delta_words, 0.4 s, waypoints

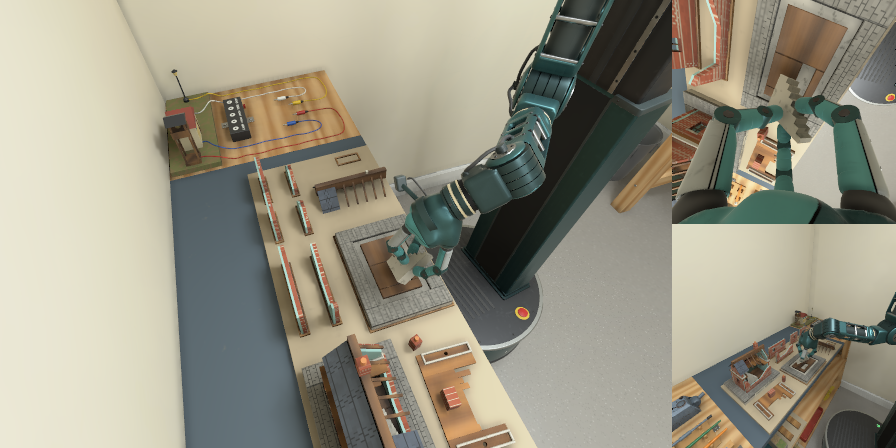R 116 591 360, -26 97 -5, 96 26 11, 21, tips 0 -10 146, 21 12 152, -20 11 152. Base. Camera 705, -3 80 60, 100 4 0

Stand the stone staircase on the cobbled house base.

R left 6 down 8 away 5 tipaway 12 ccw 6 tipright 27 close 15t500498501i481489490m518489490 B500500500
